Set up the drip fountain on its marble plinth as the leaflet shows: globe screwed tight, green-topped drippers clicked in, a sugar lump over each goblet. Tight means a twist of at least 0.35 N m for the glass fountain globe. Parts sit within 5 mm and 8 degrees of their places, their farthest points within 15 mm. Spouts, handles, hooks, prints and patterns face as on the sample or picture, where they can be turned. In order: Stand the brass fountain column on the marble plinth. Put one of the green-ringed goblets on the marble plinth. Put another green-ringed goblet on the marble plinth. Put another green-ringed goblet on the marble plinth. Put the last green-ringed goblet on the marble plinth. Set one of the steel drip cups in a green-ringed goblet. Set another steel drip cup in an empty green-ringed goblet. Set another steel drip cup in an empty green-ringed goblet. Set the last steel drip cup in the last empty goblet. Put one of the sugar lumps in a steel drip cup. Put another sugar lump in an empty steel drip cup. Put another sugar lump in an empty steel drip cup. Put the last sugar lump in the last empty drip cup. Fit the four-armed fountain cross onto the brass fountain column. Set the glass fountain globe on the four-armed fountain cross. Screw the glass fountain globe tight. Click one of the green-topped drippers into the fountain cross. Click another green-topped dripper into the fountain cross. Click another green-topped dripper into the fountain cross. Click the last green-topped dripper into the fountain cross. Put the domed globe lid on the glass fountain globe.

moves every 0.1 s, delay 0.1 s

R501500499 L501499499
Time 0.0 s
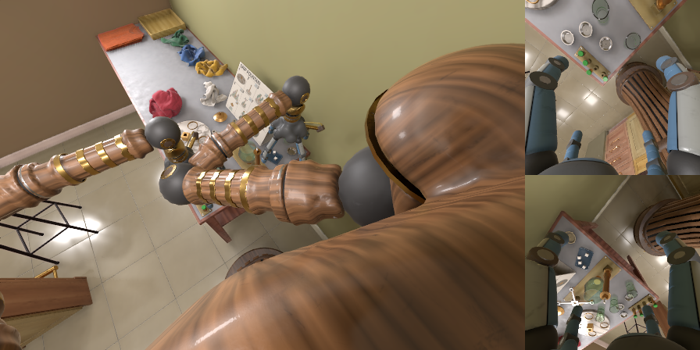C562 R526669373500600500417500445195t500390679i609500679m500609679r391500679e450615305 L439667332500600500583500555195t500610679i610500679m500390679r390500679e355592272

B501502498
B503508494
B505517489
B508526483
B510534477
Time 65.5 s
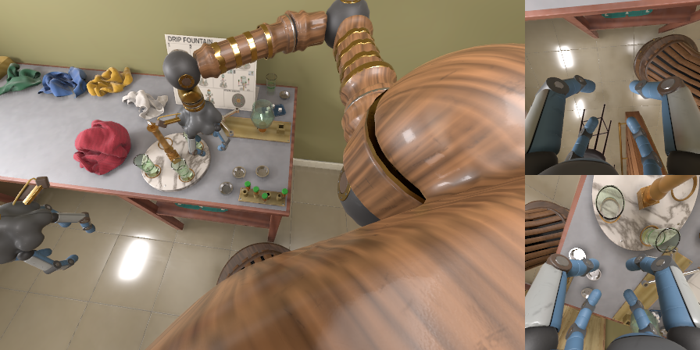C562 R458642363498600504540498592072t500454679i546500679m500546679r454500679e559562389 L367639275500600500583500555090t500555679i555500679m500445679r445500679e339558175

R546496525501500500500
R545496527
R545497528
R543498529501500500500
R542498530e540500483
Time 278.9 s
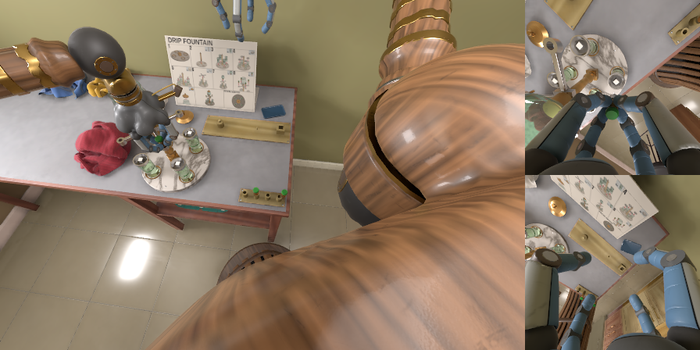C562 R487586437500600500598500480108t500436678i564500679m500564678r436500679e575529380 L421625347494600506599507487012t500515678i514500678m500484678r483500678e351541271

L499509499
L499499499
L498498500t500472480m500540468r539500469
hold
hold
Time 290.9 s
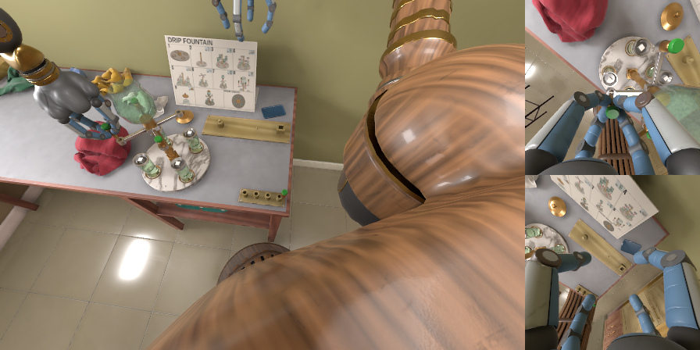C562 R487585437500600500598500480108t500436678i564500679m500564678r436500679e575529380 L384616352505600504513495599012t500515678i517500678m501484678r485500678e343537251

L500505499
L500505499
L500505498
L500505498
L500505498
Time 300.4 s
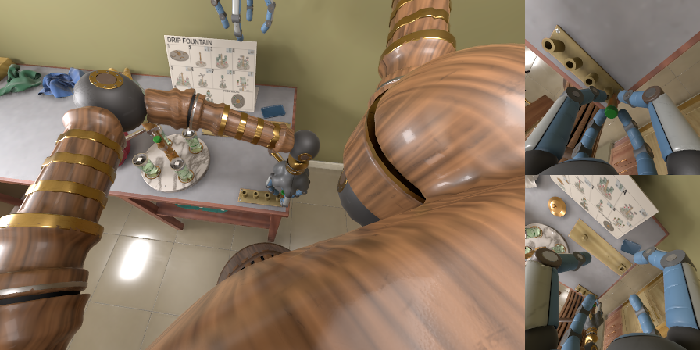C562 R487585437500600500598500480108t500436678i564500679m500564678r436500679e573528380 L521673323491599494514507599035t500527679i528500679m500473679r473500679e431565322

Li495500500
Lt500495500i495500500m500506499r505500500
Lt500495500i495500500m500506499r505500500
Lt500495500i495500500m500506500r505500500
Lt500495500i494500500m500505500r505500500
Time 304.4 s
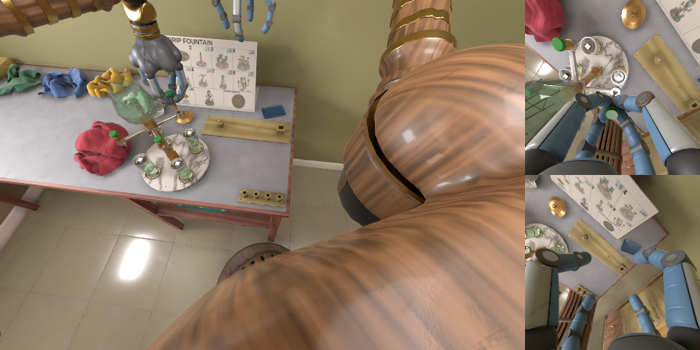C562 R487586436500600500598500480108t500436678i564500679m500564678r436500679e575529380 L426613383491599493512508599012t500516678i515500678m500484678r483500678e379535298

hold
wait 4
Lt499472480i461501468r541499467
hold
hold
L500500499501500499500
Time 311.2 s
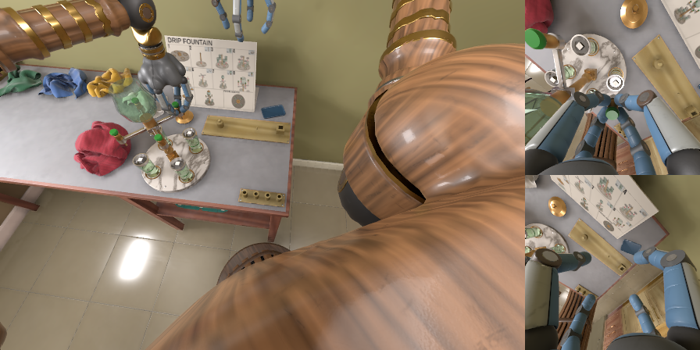C562 R487586437500600500598500480108t500436678i564500679m500564678r436500679e574529380 L425625385495600495508506600018t500519678i518499678m499481679r480499679e376542298

Lt500507501m501489500r490501500
Li506501501m500493500r494501500
Lm500498501r499500501
hold
Lt500501500
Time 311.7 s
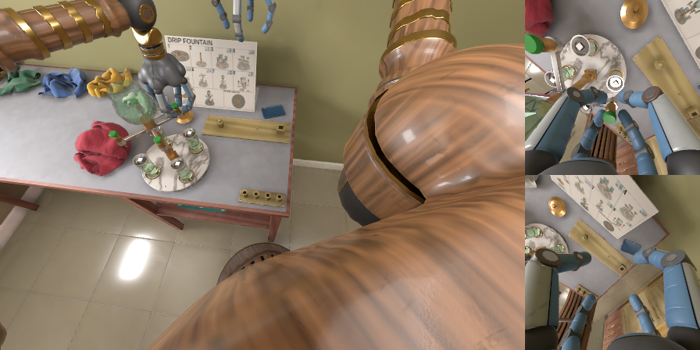C562 R487586436500600500598500480108t500436678i564500679m500564678r436500679e575529380 L425625385495600495508505600036t500527679i527500678m500472679r472500679e376542298

Lm500501500
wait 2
Rt500503500i497500500m500497500r503500500 L499489498
Rt500508500i491500500m500491500r509500500 L500478498
Rt500511500i488500500m500488500r512500500 L500465498
R499498498t500511500i488500500m500489500r512500500 L500455497
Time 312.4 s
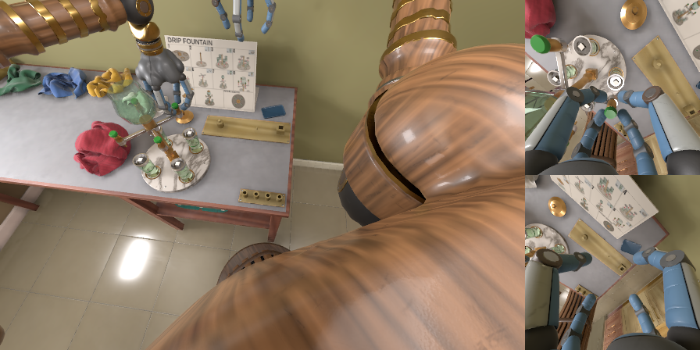C562 R487586436500600500598500480099t500441678i560500679m500559679r441500679e575529380 L425619385495600495508505600036t500527679i527500678m500472679r473500679e377537297

R496493498t500511500i488500500m500489500r512500500 L501450494
R490490497t500511500i488500500m500489500r512500500 L502450489
R477499497501500500500t500511500i488500500m500489500r512500500 L503452482501499500500
R465511497501499501500t500511500i488500500m500489500r512500500 L503457474501499499500
R459522496501499501500t500511501i488500500m500489500r512500500 L501467464
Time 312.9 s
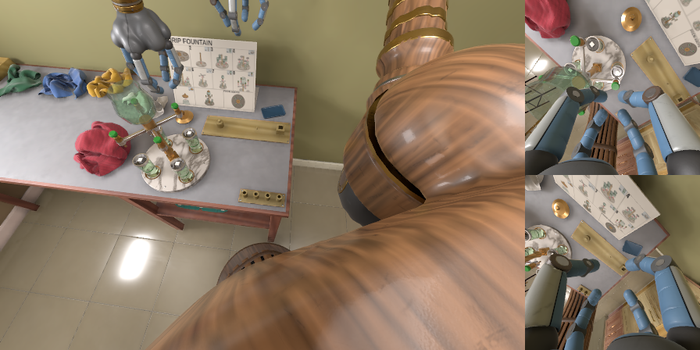C562 R480585436500600500598500480065t500458678i542500679m500543679r459500679e567529382 L426593379495600497507504600036t500527679i527500678m500472679r473500679e374523290

R457529497502500501500t500511501i488500500m500489500r512500500 L499478455
R458532497502500501500t500509500i495500500m500489500r506500500 L496490450e475494471
R458532496502499502500i494500500m500495500r506500500 L492500449500500499500e469513473
R459534496m500495500 L488509449e466521471
R460535497502499501500t500504498i492500497m500495497r508500497 L485514451499500498500
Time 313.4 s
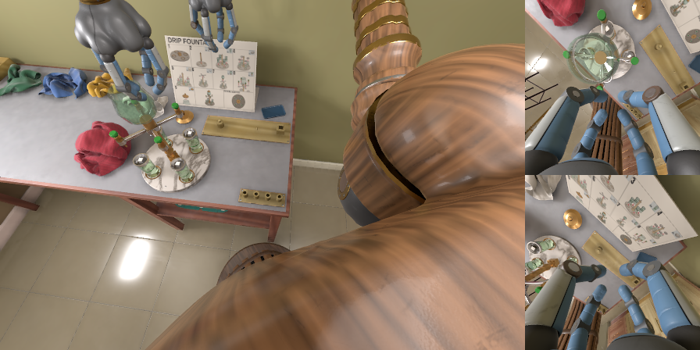C562 R457602436498600502598502482038t500472679i530500679m500529679r471500679e550538387 L424585355496600498507502600036t500527679i527500678m500472679r473500679e360522273

R460535497503499502500t500501500i498500499m500498500r501500499 L482517453
R461534497 L480519455499500499500
R462535497502499502500i502500501r497500501 L478520456500500499500
R461536497502499502500 L476521457500500499500
R462537497502499502500i501500501 L474521459500500499500
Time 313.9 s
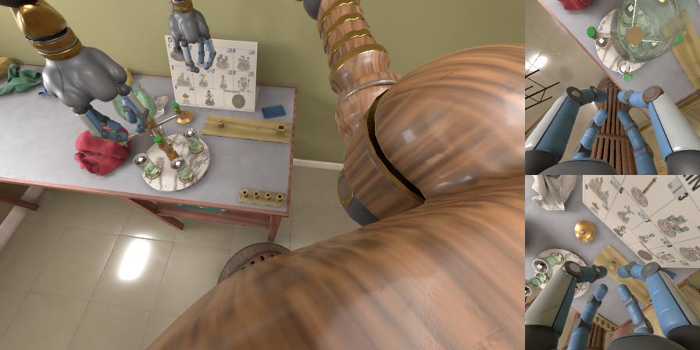C562 R435622435496600504598505483035t500473679i527500678m500527679r473500678e531550388 L414596330497600499507501600036t500527679i527500678m500472679r473500679e345527250

R462537497503499502500 L473521461500500499500
R463537497 L472521462
R465538497502500502500 L471522463500500499500
R466539498502499502500 L471522465
R468540499503499502500 L471523467
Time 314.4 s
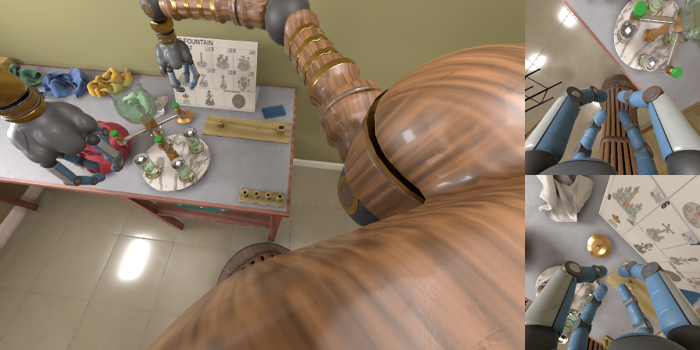C562 R414643435494600506599507485035t500473679i528500679m500527679r473500678e511563384 L398608310499600500508500600036t500527679i527500678m500472679r473500679e336536224

R473539498 L475525473500500500500
R479536498 L481527479e495523473
R488528500 L490523488500500500500
R496520501502500501500 L497516495
R501509501 L501507499
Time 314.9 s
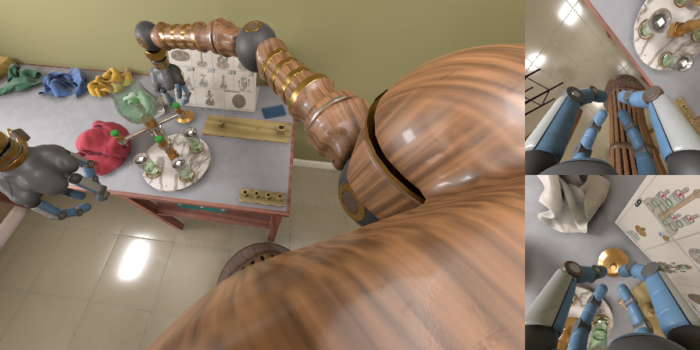C562 R402662434493599508599508485035t500473679i528500679m500527679r473500678e499573379 L388622299500600500508500600036t500527679i527500678m500472679r473500679e334545210

L503501500
R502498499500500501500
R502499499
hold
hold
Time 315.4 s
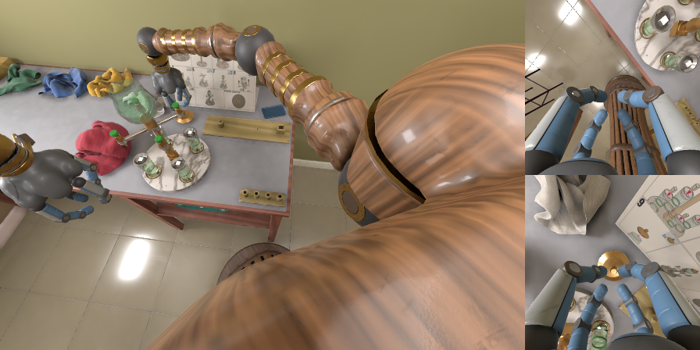C562 R402664434492599509599509486035t500473679i528500679m500527679r473500678e499574379 L387623299500600500508500600036t500527679i527500678m500472679r473500679e334545209

hold
hold
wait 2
R503499500 L502499501
R504499501
hold
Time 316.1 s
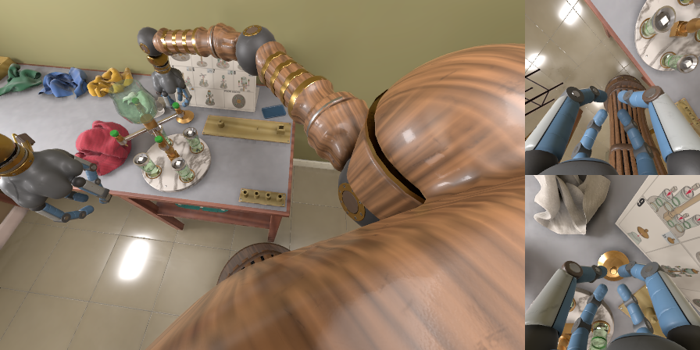C562 R402664435492599509599509486035t500473679i528500679m500527679r473500678e499574379 L387623299500600500508500600036t500527679i527500678m500472679r473500679e334545210

hold
hold
R502509499 L502499499
R503520499
R503526499
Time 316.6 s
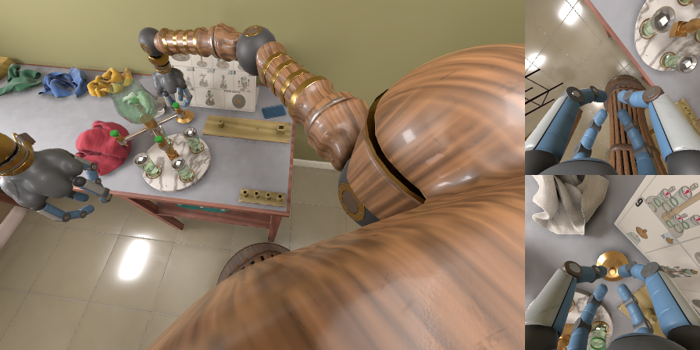C562 R403667435492599509599509486035t500473679i528500679m500527679r473500678e498576379 L387623299500600500508500600036t500527679i527500678m500472679r473500679e334545210

R503524500
R502520499
R502513499
R502505499
hold
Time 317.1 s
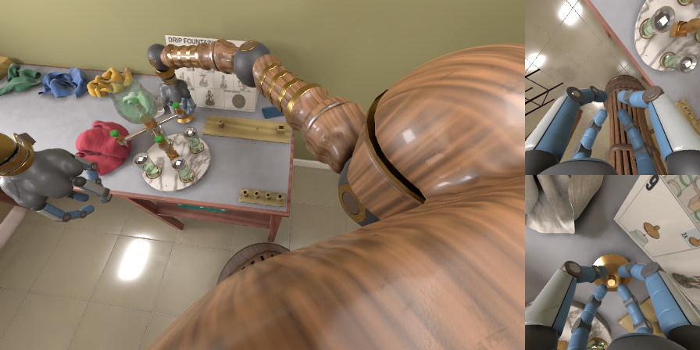C562 R403678435492599509599509486035t500473679i528500679m500527679r473500678e497582377 L388623299500600500508500600036t500527679i527500678m500472679r473500679e334545210

hold
R502499499
Rt500502500i497500500m500497500r502500500
R502499499500499500500t500505500i495500500m500495500r504500500
Ri495500500
Rt500505500i494500500m500495500r504500500
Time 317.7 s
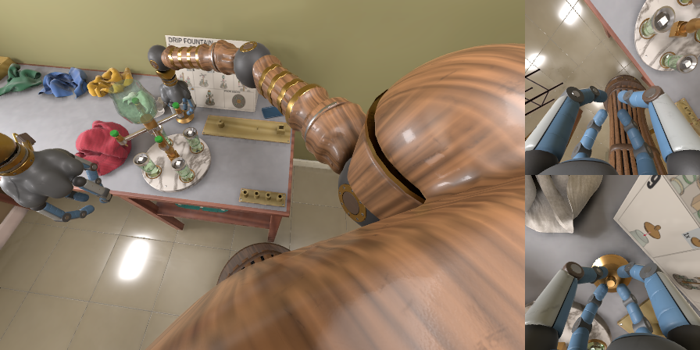C562 R403678435492599509599509486027t500477679i524500679m500524679r476500679e497582377 L388623299500600500508500600036t500527679i527500678m500472679r473500679e334545210

Rt500505500i494500500m500495500r504500500
Ri494500500m500495500r504500500
Rt500505500i494500500m500495500r505500500
Rt500505500i494500499m500494500r505500500
Rt500500499i494500499m500499499r505500500
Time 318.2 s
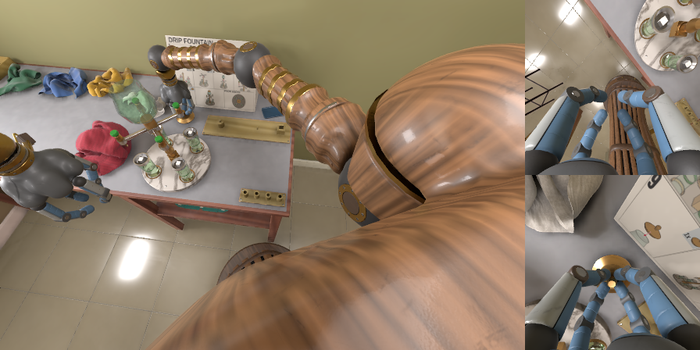C562 R403678435492599509599509486016t500482679i517500680m500518680r480500679e497582377 L388623299500600500508500600036t500527679i527500678m500472679r473500679e334545210

Rt500503498i495500497m500495497r504500498
R502498499t500508495i488500493m500487493r511500493
R501492499t500514493i481500488m500480489r518500489
R501482499t500514492i479500487m500479487r521500487
R502468498r520500488
